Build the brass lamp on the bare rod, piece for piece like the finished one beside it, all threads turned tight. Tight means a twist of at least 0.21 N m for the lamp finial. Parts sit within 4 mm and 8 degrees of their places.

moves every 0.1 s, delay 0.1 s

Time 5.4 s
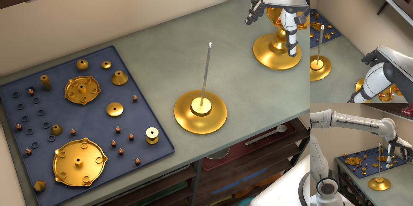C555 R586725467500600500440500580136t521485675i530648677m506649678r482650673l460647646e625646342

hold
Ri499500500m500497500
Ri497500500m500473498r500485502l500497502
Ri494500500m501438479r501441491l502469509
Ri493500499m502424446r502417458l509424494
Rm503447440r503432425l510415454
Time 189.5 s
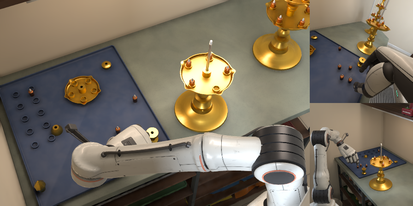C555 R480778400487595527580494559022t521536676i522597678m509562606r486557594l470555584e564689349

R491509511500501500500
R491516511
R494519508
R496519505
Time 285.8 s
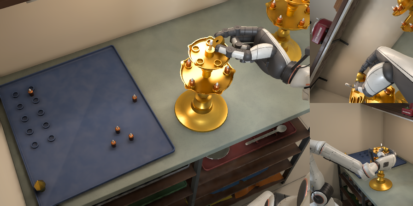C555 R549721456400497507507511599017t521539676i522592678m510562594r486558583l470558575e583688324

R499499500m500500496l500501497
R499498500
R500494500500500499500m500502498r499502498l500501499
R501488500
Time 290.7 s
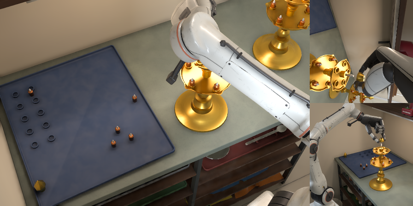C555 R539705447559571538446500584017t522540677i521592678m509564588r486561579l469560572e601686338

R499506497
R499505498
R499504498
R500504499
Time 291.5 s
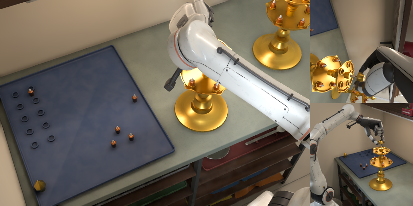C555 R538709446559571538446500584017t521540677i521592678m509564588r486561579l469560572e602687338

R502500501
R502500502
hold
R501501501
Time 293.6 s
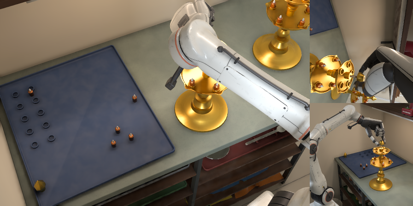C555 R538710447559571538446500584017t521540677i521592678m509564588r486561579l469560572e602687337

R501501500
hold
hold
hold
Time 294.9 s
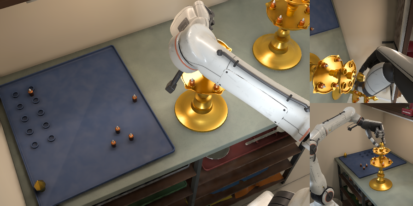C555 R539714447559571538446500584017t521540677i521592678m509564588r486561579l469560572e603687337

R501512500
R501507500
hold
hold
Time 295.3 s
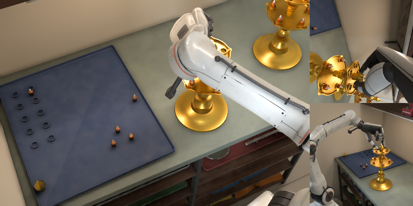C555 R539718447559571538446500584017t521539677i522592678m509564588r486561579l469560572e604687336

Rt501510498i502490498
Rt501500500i500499500
Rt500499500i500501500
Rt500499500i500501500
Rt500498500i500502500
Rt500498500i500502500
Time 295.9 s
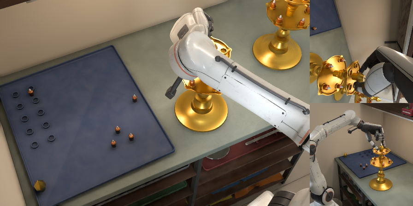C555 R539718447559571538446500584021t522537677i522595679m509564588r486561579l469560572e604687336

Rt500494499i500507499m500498506r500497504l501497503
Rt500496500i500505500m500499506r500496505l500498504
Ri500503500m500497511r500497509l501497508
Rm500499510r500499507l500500505
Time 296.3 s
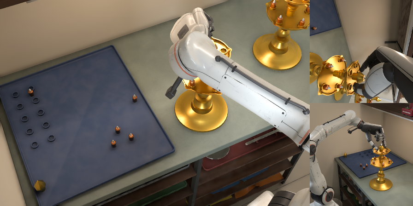C555 R539718447559571538446500584027t521532677i522600678m509561598r486557587l469556579e604687336

R498495498t500502500i500497500m500500510r500500508l501499507
R492487495t500507499i500493499m500501504r500500504l501499504
R486482491t500503500i500497500m500501503r500500503l501499503
R481482489t500505499i500494499m500501500
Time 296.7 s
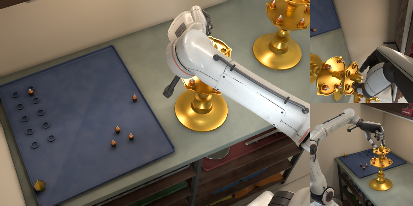C555 R534713444559571538446500584021t522537676i522596678m509561605r486557593l470555584e602687338

R478488487499501502500t500499500i500501500m500501501r500500501
R478498487498502504500
R478510491497502506500
R477520497497503507500i499500500
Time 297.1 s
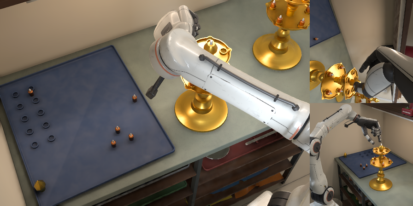C555 R525713440555576535448499585022t521536676i522597678m509562605r486557594l470555584e598686342

R476528503496503509500
R475534508496503511500
R475538512496504512500
R475540515495504512500
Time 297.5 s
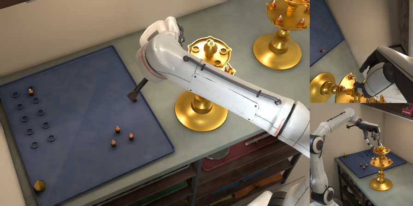C555 R513728442546585527453497588022t521536676i521597678m509562605r486557594l470555584e592685345

R477540517496504512500
R478540518496504513500
R478540518496503513500
R478540518496503513500
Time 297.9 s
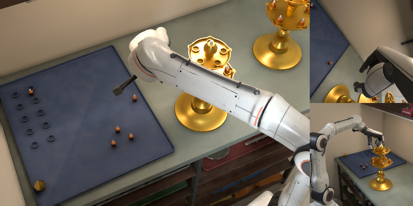C555 R502746449532593518460496591022t522536676i521597678m509562605r486557594l470555584e584685350

R478540519496504513500
R478540519497504513500
R480540516497503511500
R483540511498502509500
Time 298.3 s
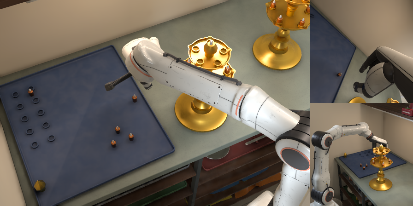C555 R490767457516598510466496594022t522536676i521597678m509562605r486557594l470555584e576687357

R488535507499502507500
R493528502
R497517500
hold
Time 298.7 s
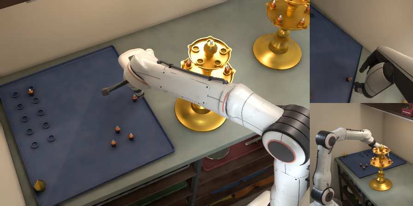C555 R486777458512599509468496595022t522536676i521597678m509562605r486557594l470555584e572688360

R501500499
hold
hold
R498505499
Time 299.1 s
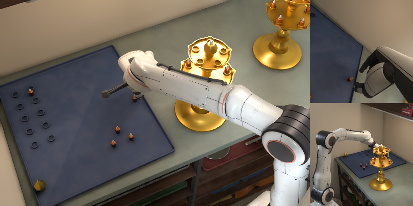C555 R486778458512599509468495594022t522536676i521597678m509562605r486557594l470555584e573688360

R495512498500499500500
R495518497
R498520498
R500518500
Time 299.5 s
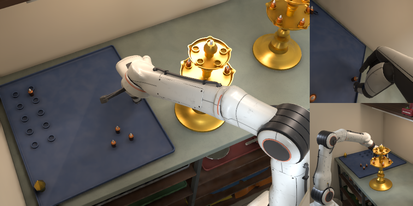C555 R484785457512599509467495594022t522536676i521597678m509562605r486557594l470555584e570689361

R501513500
R501506500
hold
hold
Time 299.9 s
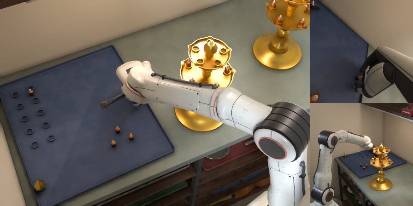C555 R484789457512599509467495594021t522536676i521596678m509562605r486557594l470555584e569689362

Rt500502500i500497500
Rt500504500i500495500
Ri500495500
Rt500503500i500495500
Rt499503500i500495500
Ri500494500
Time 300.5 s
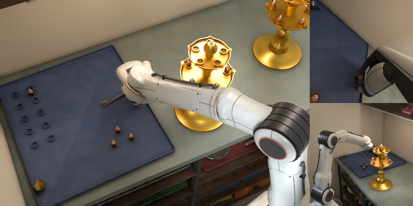C555 R484789457512599509467495594014t522541676i522590678m509562605r486557594l470555584e569689362

Rt500503500i501494500
Rt500503501i500494500
Rt500503500i500494500
Rt500504500i500494500
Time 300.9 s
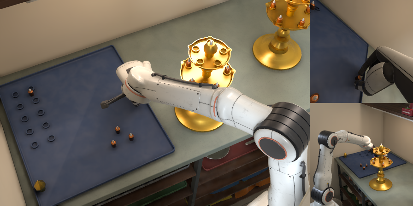C555 R484789457512599509467495594007t521544677i522583679m509562605r486557594l470555584e569689362

Rt500505500i501494500
Rt500501500i500497500
Rt501504499i501494498m500500499r500500499
R501500499t501509497i502490496m500500496r500500496l500501497
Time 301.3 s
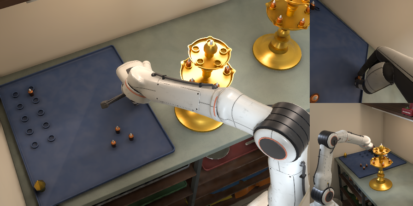C555 R484789457512599509467495594004t521545677i523580679m509562605r486557594l470555584e569689362

Rt501513496i502487495m500499495l501501496
Rm500500495r500500496
R501499500t501513497i502487496m500500495r500500496l501501496
Rm500500496r500500496
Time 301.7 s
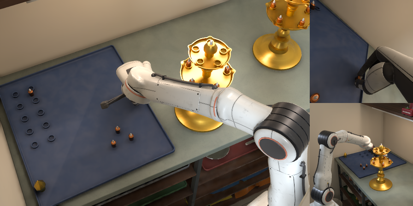C555 R484789457512599509467495594002t521546676i523578678m509562599r486557589l470556580e569689362

Rm500500496r500501496l500501497
Rt502513496m500500496r500501496l500501497
hold
R501497500m500500496r499501496l500501497
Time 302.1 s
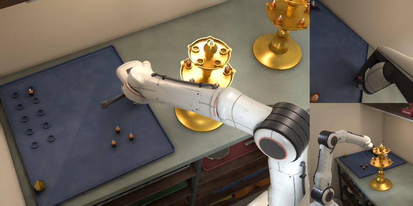C555 R484789457512599509467495594002t521547677i523578679m509562594r486558584l470558576e569689362

R501488500
R502476500m500501497r499501497l500501498
R505463500500503500500m500501497r500502498
R508454499500506500500
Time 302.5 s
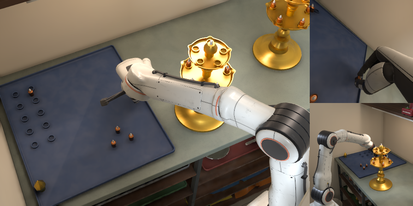C555 R485779458512599509469495595003t521546676i523578679m509563590r486559580l469559573e571688360

R512449498500508500500
R516447499500509500500
R518448499500510499500
R520449498500511499500
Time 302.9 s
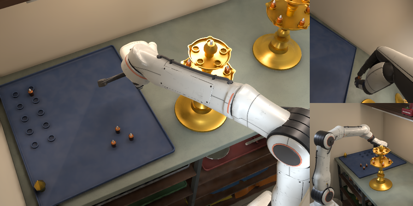C555 R491757457512599508482494598003t521546676i523578679m509564589r486560580l469559573e576687357

R522450498499511499500
R526451498499511499500
R529453498500510499500
R531454498500510499500
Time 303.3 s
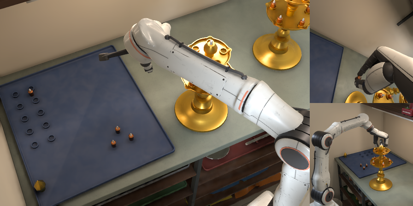C555 R500738456513599506496494600003t521546676i523578679m509564589r486560580l469559573e580686354

R534456497499511499500
R537460497499511498500
R539462497500511498500
R539463497500510499500
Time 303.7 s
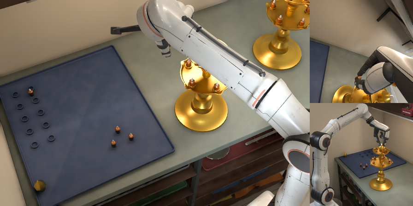C555 R517718454514599504514494599003t521546676i523578679m509564589r486560580l469559573e583686352

R536468497499509499500
R529476498499508499500
R521488499500505498500
R516498499500503498500
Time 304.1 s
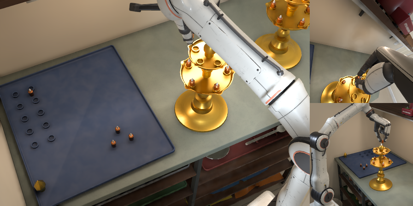C555 R529708453513599502524495597003t521546676i523578679m509564589r486560580l469559573e585685351

R509510499
R504516500
R501512500
hold
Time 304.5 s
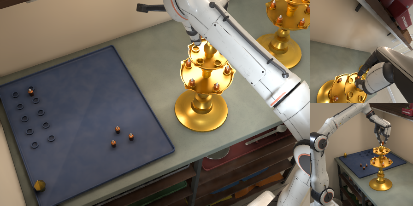C555 R532712453515599501526495597003t521546676i523578679m509564589r486560580l469559573e587685349

hold
R497509500
R495516500
R496513500
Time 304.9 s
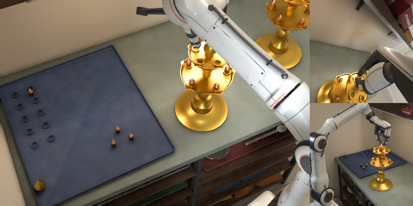C555 R531715453515599501526495597003t521546676i523578679m509564589r486560580l469559573e587685349

R499505499
R501501499
hold
R502500500
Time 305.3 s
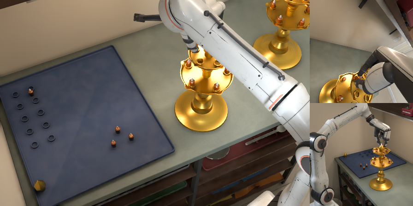C555 R530718453515599502526494597003t521547676i523578679m509564589r486560580l469559573e587685349

R502500501
hold
R501500502
R500500501t503513497r499501500
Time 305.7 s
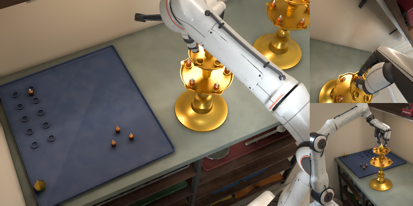C555 R530718453515599502526495597003t521547676i523578679m509564589r486560580l469559573e587685349

R499500500
R499500498
R500501498
R502500498
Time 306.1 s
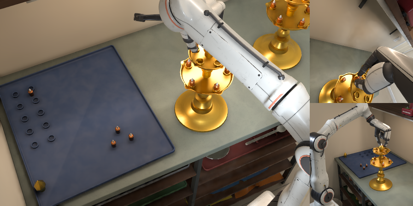C555 R530718453515599502526494597003t522546677i523578679m509564589r485561580l469559573e587685349

R502500499
R503500500
R502500501
R501499502
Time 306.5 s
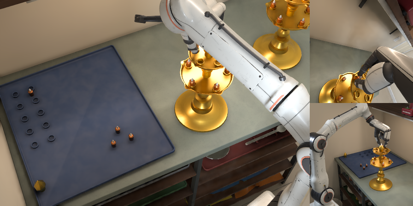C555 R531719453515599502525495597003t522546677i523578679m509564589r485561580l469559573e588685348

R500500502
R499500501
R499500500
R500501499
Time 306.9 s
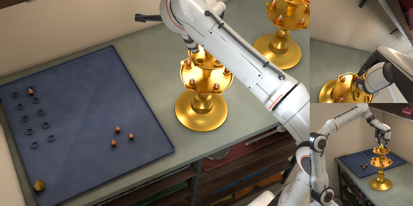C555 R530719454515599502526495597003t522546677i523578679m509564589r485561580l469559573e587685349

R501502498
hold
hold
hold
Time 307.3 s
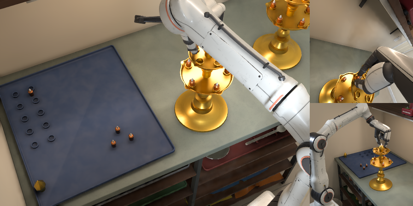C555 R530719453515599502526494597003t522546677i523578679m509564589r485561580l469559573e588685348

hold
R501500500t502510497i502491497
Rt500503499i500497499
Rt500499500i500501500
Rt500499500
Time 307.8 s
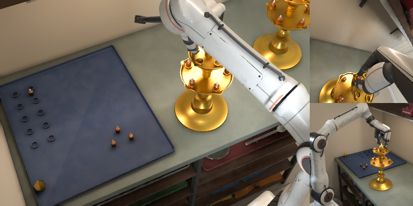C555 R530719453515599502526495597005t522545677i523579679m509564589r485561580l469559573e588685348

Rt500498500i500502500
Rt500498500i499502500
Rt500496500i499506500m500499503r500499502l500499502
Rt500498500i499507500r500498506l500500504
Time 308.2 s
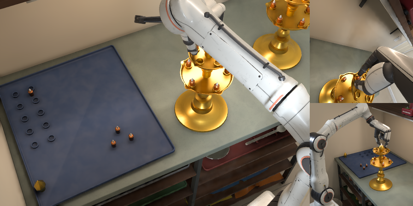C555 R530719453515599502526495597009t521542677i522582679m509563590r485560580l469559573e588685348

Rt500501500m500499510r500498505l501497507
R500500500t500504500i499505500m500499506r500498509l501499504
R500499500t500502500i499507500m500497507l502497505
R500490500t500495500i499513500m500498505r500499506l501498504
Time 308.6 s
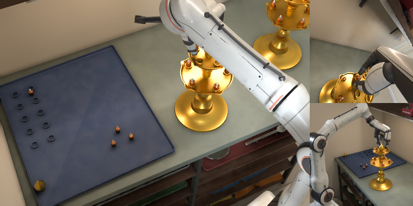C555 R530719453515599502526495597009t522544677i522589678m509560600r486557591l470556581e588685348

R500480500t500492500i499515500m500499505l501498504
R497476501i500507500r500500502l500500502
R492478501i500501500m499501502l500501502
R484488502500499501500i500497500m499501502
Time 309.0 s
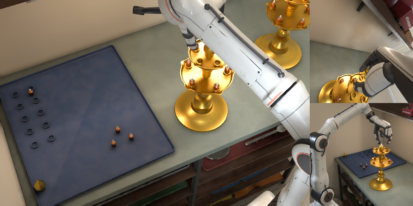C555 R528709454515599502525494597022t521536677i522599678m509560604r486557593l469555584e584685351

R477499503500497502500
R469511504499495504500m500501502l501500500
R463518505500494505500m500501501
R458522505500494505500
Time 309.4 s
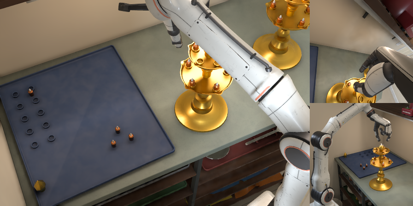C555 R513715456510599502518496598022t521536677i522597678m509561605r486557594l470556585e579686356

R456523504500494505500
R456524505500494506500
R456524505500493507500
R457523506501493507500
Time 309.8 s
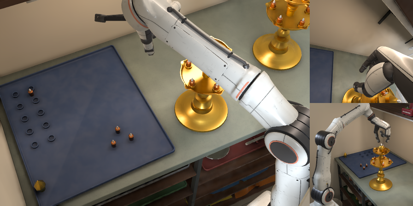C555 R492726458503600502509498600022t521536677i522597678m509561605r486557594l470556585e572688360

R456523505501493506500
R456523505500494506500
R456523506500494507500
R457522505501493507500
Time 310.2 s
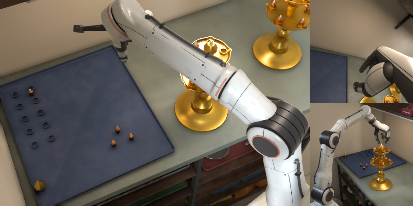C555 R472736461495600501500499600022t521536677i522597678m509561605r486557594l470556585e564691365

R456523505501493507500
R456523506500494507500
R457523506500494507500
R455523505501493507500
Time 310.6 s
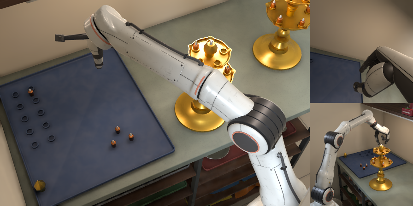C555 R455745463489599500491499600022t521536677i522597678m509561605r486557594l470556585e554696371

R456522505501493507500
R456523506500494507500
R456523506500494507500
R456523506500494506500
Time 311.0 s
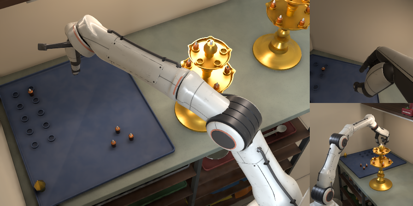C555 R434756465481598498481498598022t521536677i522597678m509561605r486557594l470556585e543704377

R456522506501493507500
R456523506501493507500
R457523506500494507500
R460527504500496506500
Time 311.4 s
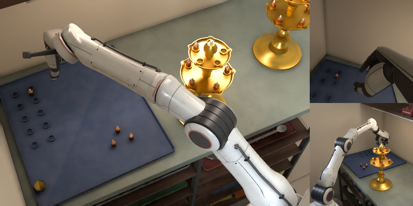C555 R412768468474596496471497596022t521536677i522597678m509561605r486557594l470556585e531717383

R467528501501497505500
R477525498
R487518498
R494509498
